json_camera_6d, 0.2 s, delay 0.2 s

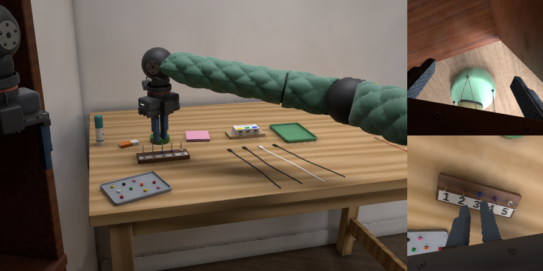R -124 2 1194, -1 93 37, 72 -25 65, 16. L -296 57 636, -1 93 36, 67 -26 70, 110. Camera 1311, 1 -93 -37
{"right": {"position": [-0.124, 0.002, 1.194], "rotation": [-0.695, -0.272, 0.665, 0.719, -0.249, 0.649], "gripper": 0.016}, "left": {"position": [-0.296, 0.057, 0.636], "rotation": [-0.747, -0.250, 0.617, 0.665, -0.263, 0.699], "gripper": 0.110}}

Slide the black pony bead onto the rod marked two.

{"right": {"position": [-0.161, 0.023, 1.117], "rotation": [-0.697, -0.269, 0.665, 0.717, -0.249, 0.651], "gripper": 0.016}, "left": {"position": [-0.297, 0.057, 0.635], "rotation": [-0.746, -0.251, 0.616, 0.665, -0.264, 0.698], "gripper": 0.110}}
